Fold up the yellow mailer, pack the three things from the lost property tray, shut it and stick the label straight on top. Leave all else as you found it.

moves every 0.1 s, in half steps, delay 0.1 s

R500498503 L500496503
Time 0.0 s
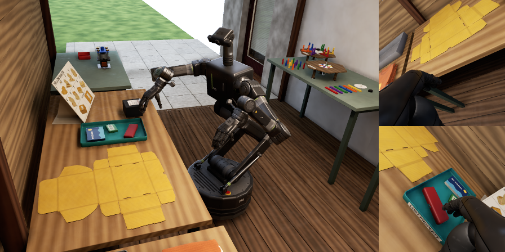C529 R453701654500600500417500444096t515488623i521606624m504606625r487607622l472604602e455678741 L552702572501600500583499556096t515512623i521394624m504394625r487393622l472396602e629703603

R500492503 L501492502
R502482503e501470504 L502482503e504484502
R502468503498500501500e504444509 L502468503498500501500e508468504
R501454504e508426514 L502456503e512450506
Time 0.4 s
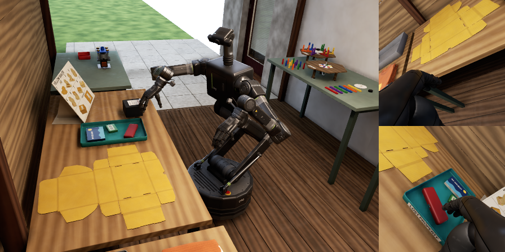C529 R453699654500600500417500444096t515488623i521606624m504606625r487607622l472604602e455676741 L552700572500600500583499556096t515512623i521394624m504394625r487393622l472396602e629702602

R502446506e511424512 L501448504e512440503
R502438503e513420508 L501440504e510432500
R501442502e512426506 L500440503e507436500
R500450500e512434506 L500448503e507444502
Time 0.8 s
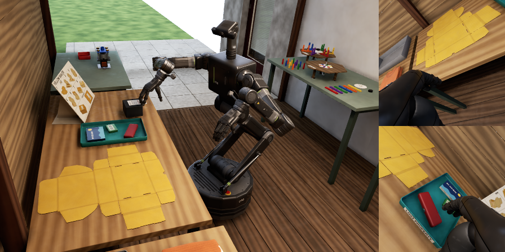C529 R454688654499600500417500444096t515488623i521606624m504606625r487607622l472604602e457661744 L552690572500600500583500556096t515512623i521394624m504394625r487393622l472396602e631690603

R500456503e512440506 L500452503e505448504
R500452503e512440506 L500452503e508446504
R500454503e511442504 L500452503e507446502
R500454503e510444503 L500452503e507448502
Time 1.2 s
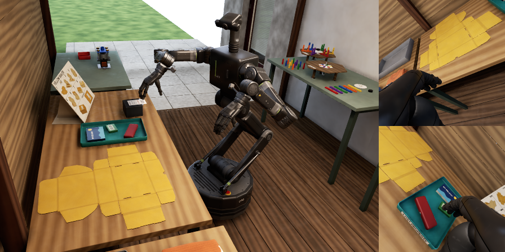C529 R453679654500600500417500444096t515488623i521606624m504606625r487607622l472604602e459648745 L552680572500600500583500556096t515512623i521394624m504394625r487393622l472396602e632679603

R501456502e510446503 L500454503e504450502
R500456503e510446503 L500456503e504452502
R500460503e508450501 L500460503e505456504
R500456503e507450502 L501456502e504452502
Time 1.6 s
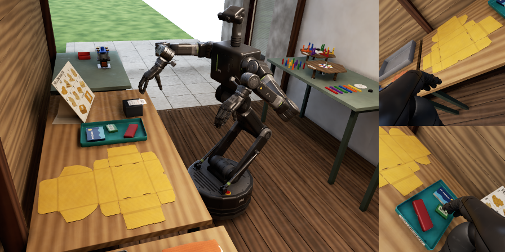C529 R453670654500600500417500444096t515488623i521606624m504606625r487607622l472604602e461637746 L552672572500600500583500556096t515512623i521394624m504394625r487393622l472396602e633669603

R500458503e507450500 L501456502e504452502
R500458503e506450501 L500456503e503452500
R500460503e506452501 L500460503e503454500
R500462503e504452499 L500460503500500500500e503456500
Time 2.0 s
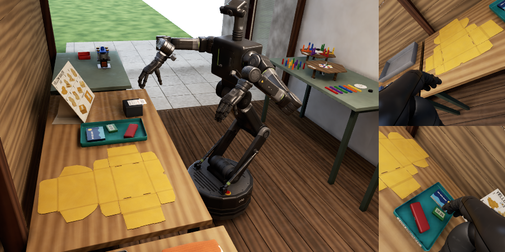C529 R453662654500600500417500444096t515488623i521606624m504606625r487607622l472604602e462627746 L552664572500600500583500556096t515512623i521394624m504394625r487393622l472396602e634659604

R500464503e504454499 L500462503e504458502
R501470502500500500500e503456500 L500468503e505460504
R502480503e503468500 L500480503e506470505
R501492504e502484499 Le505484504
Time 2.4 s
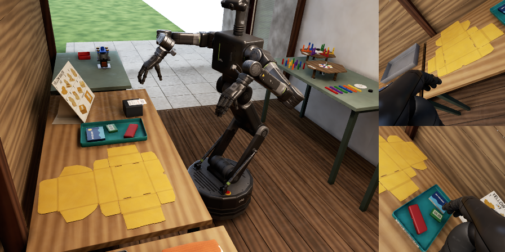C529 R453656654500600500417500444096t515488623i521606624m504606625r487607622l472604602e463618747 L552658572500600500583500556096t515512623i521394624m504394625r487393622l472396602e635651604

Re500498500
hold
hold
hold
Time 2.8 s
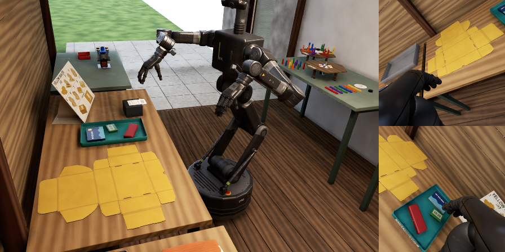C529 R453656654500600500417500444096t515488623i521606624m504606625r487607622l472604602e463616747 L551658572500600500583500556096t515512623i521394624m504394625r487393622l472396602e636649604

hold
B502503499
B505508498
B510514496
B515520495
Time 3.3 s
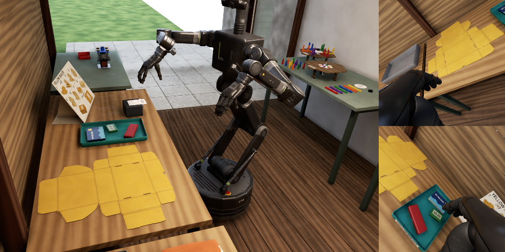C529 R453656654500600500417500444096t515488623i521606624m504606625r487607622l472604602e463616746 L551657571500600500583500556096t515512623i521394624m504394625r487393622l472396602e636649603

B520526493
B523532492
B527537490
B531541489
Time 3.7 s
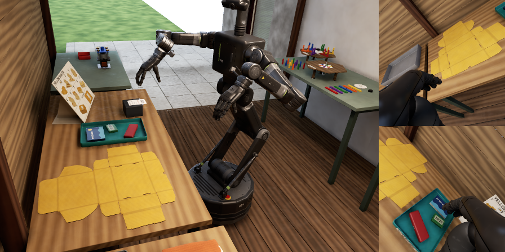C529 R451656643500600500416500446096t515488623i521606624m504606625r487607622l472604602e463616735 L548657558500600500584500554096t515512623i521394624m504394625r487393622l472396602e633649589

B534545488
B536549487
B539554486
B541555485
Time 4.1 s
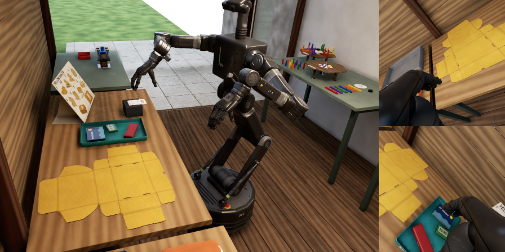C529 R447656624500600500414500449096t515488623i521606624m504606625r487607622l472604602e462616716 L541657536500600500586500551096t515512623i521394624m504394625r487393622l472396602e627649564

B543557485
B545559484
B544560484
B545561484
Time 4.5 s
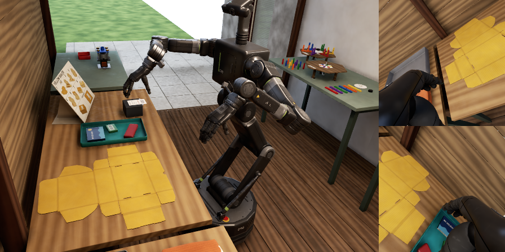C529 R442656600500600500412500453096t515488623i521606624m504606625r487607622l472604602e460616691 L531657508500600500588500547096t515512623i521394624m504394625r487393622l472396602e618649532

R501498502 B544560484
B544558485
B543558484
B541555485
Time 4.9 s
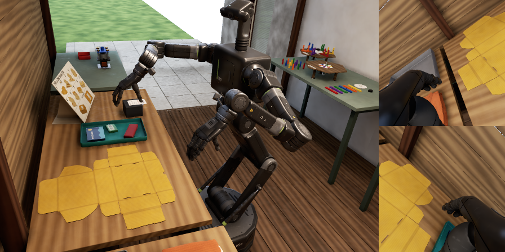C529 R434656575500600500410500457096t515488623i521606624m504606625r487607622l472604602e457616665 L519657479500600500590500543096t515512623i521394624m504394625r487393622l472396602e607649499

B539552486
B536549487
B533544488
B530541489
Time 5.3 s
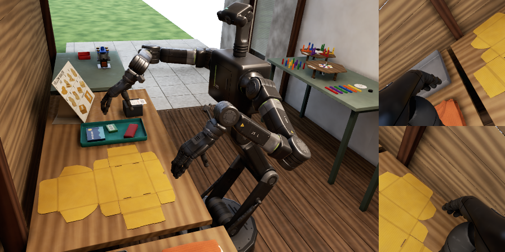C529 R427656553500600500408500461096t515488623i521606624m504606625r487607622l472604602e454616643 L508658454500600500592500539096t515512623i521394624m504394625r487393622l472396602e597649470

B527536491
B522531492
B519525493
B514520495
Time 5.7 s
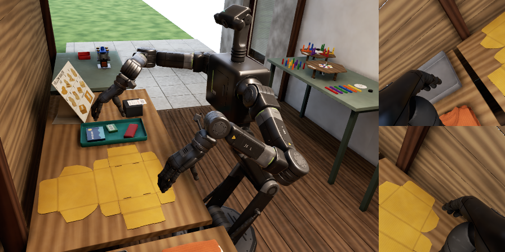C529 R421656538500600500407500463096t515488623i521606624m504606625r487607622l472604602e451616627 L499657437500600500593500537096t515512623i521394624m504394625r487393622l472396602e589649451

B509513497
B505507498
hold
hold
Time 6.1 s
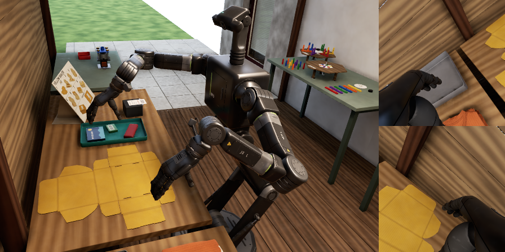C529 R419656532500600500407500464096t515488623i521606624m504606625r487607622l472604602e449616621 L496657430500600500593500536096t515512623i521394624m504394625r487393622l472396602e585649443

hold
hold
hold
hold
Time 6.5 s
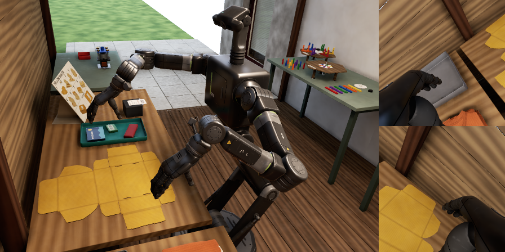C529 R419656533500600500407500465096t515488623i521606624m504606625r487607622l472604602e449616621 L496657431500600500593500536096t515512623i521394624m504394625r487393622l472396602e585649443

hold
hold
hold
Li499500500m500507500r500502500
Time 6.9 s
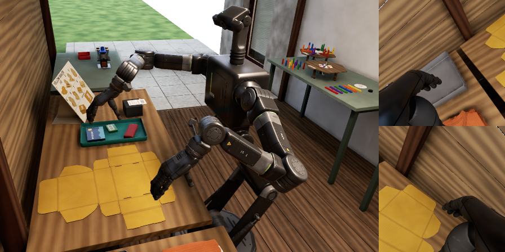C529 R419656533500600500407500464096t515488623i521606624m504606625r487607622l472604602e449616621 L496657430500600500593500536096t515512623i521394624m504394625r487393622l472396602e585649443

R501498502 L501498502i497500500m500533494r500520501l501508504
Li495500500m501556473r501552487l503537506
Li495500500m502552456r502563458l507561486
Lm502530459r502544447l507556457
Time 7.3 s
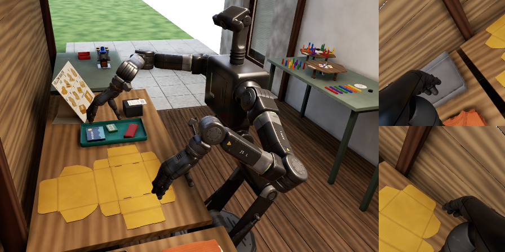C529 R419656533500600500407500464096t515488623i521606624m504606625r487607622l472604602e449616621 L496657430500600500593500536086t515512623i518394624m504426619r488415622l473407607e585649443

Lr502517459l505529452
Lm500502492r501502485l501505470
Lm500501495r500500498l500499492
Lr500500498l500500498
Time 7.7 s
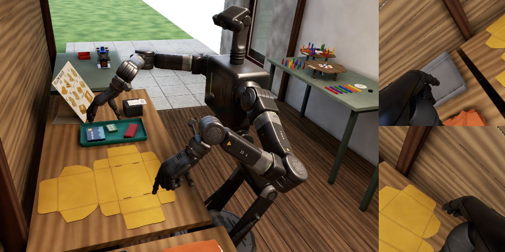C529 R419656533500600500407500464096t515488623i521606624m504606625r487607622l472604602e449616621 L496657430500600500593500536072t515512623i515395624m506456578r490460569l479462562e585649443

hold
R504500499499500498500
R512504493492502493500 Lr500500498l500499499
R524512485485504484500
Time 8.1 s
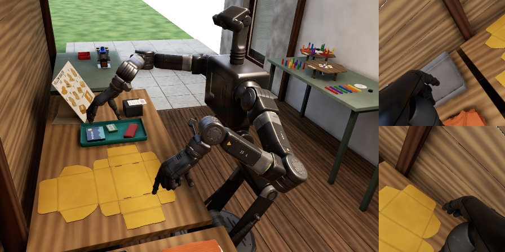C529 R419656532500600500407500464096t515488623i521606624m504606625r487607622l472604602e449616621 L496657430500600500593500536071t515512623i515395624m506457575r490460568l479462560e585649443

R535518473474506472500
R549522463465508461500e499530506
R561518454458512451500e500538507
R573512447451518439500e502546509
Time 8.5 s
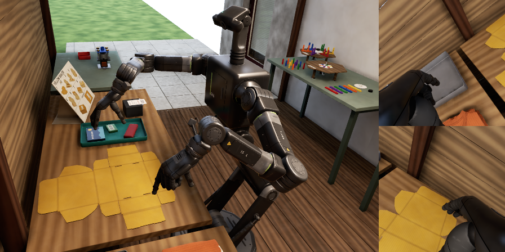C529 R426659526517597484406511467096t515488623i521606624m504606625r487607622l472604602e449621621 L496657430500600500593500536071t515512623i515395624m506457575r490460567l478461560e585649443

R579500443445524427500e504560509
R579486443440530415500e507566512
R576464445438536399500e512576516
R567442452436540385500e517584520
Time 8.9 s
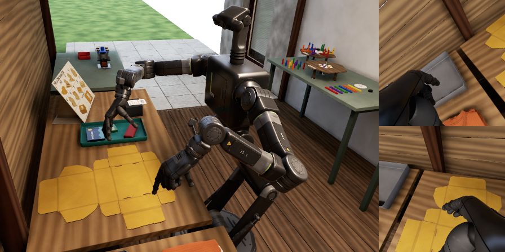C529 R442659513551568447414542472096t515488623i521606624m504606625r487607622l472604602e450631623 L496657430500600500593500536071t515512623i515395624m506457575r490460567l478461560e585649443

R552418466435540374500e524590525
R534402485433538365500e530594527
R508392507434534359500e538594527
R477394532434532357500e546596531
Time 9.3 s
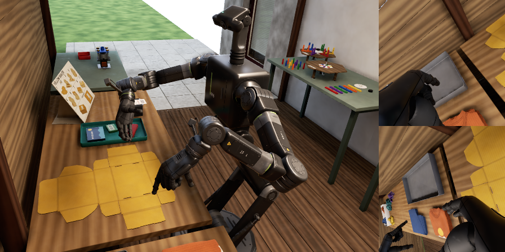C529 R452642503556487418460582460096t515488623i521606624m504606625r487607622l472604602e454648627 L496657430500600500593500536071t515512623i515395624m506457575r490460567l478461560e585649443

R443408558435530351500e554596532
R412436582437530347500
R389474602439528346500
R378518620440528347500
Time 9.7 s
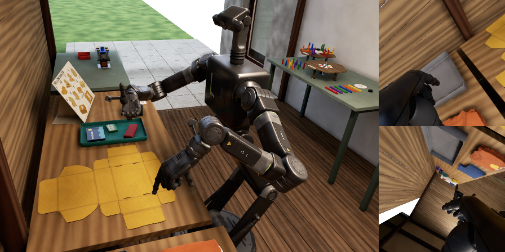C529 R440622513488426434526562426096t515488623i521606624m504606625r487607622l472604602e464666634 L496657430500600500593500536071t515512623i515395624m506457575r490460567l478461560e585649443

R380564630441526349500
R395600637443526352500
R421628635445526358500
R454642628449528366500e586550540
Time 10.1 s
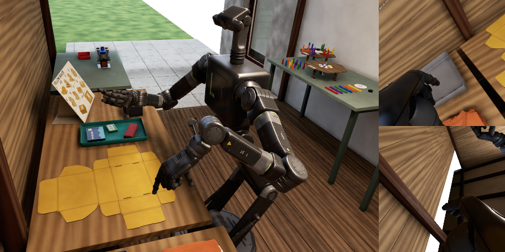C529 R415633539413461470537487408096t515488623i521606624m504606625r487607622l472604602e479681642 L496657430500600500593500536071t515512623i515395624m506457575r490460567l478461560e585649443

R488648617453528375500e588544536
R519640601460526387500e581536534
R543630590466524398500e577526535
R560618580472522406500e571520534
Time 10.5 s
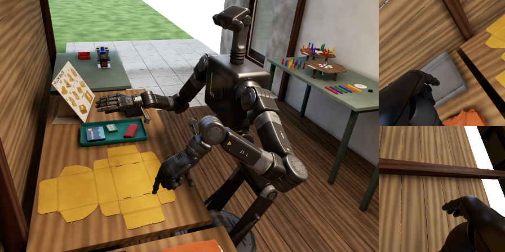C529 R410664563408536488489443419096t515488623i521606624m504606625r487607622l472604602e495689651 L496657430500600500593500536071t515512623i515395624m506457575r490460567l478461560e585649443

R572600569477520417500e566512531
R577586559482518423500e558508527
R579572551487516432500e551504524
R574558542489512443500e544502522
